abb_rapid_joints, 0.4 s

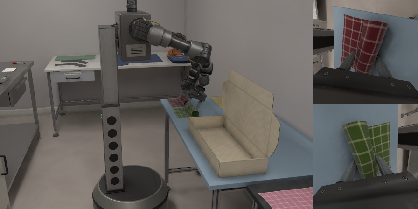R joints 71 3 -119 66 -63 15 68, 427 -89 33, -38 2 -93, -92 4 38, 60. L joints 70 5 -116 64 -68 13 59, 435 113 33, -38 2 -93, 93 -3 -38, 60. Torso joints 889. Base. Camera -221 -1989 776, 20 92 -34, 98 -21 -1
T_ROB_R: MoveAbsJ [70.9,3.3,-118.8,66.2,-63.4,14.6,67.9], vmax, fine, tool0;
T_ROB_R: g_MoveTo 59.6;
T_ROB_L: MoveAbsJ [69.9,4.6,-116.0,63.6,-68.3,12.5,59.0], vmax, fine, tool0;
T_ROB_L: g_MoveTo 59.8;
Set_torso [889.3];
Set_base [0.0,0.0,0.0];

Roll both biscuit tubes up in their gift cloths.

T_ROB_R: MoveAbsJ [70.9,3.3,-118.8,66.0,-63.4,14.7,67.8], vmax, fine, tool0;
T_ROB_R: g_MoveTo 53.6;
T_ROB_L: MoveAbsJ [69.9,4.6,-116.1,63.4,-68.3,12.6,58.9], vmax, fine, tool0;
T_ROB_L: g_MoveTo 53.8;
Set_base [0.2,0.0,0.0];
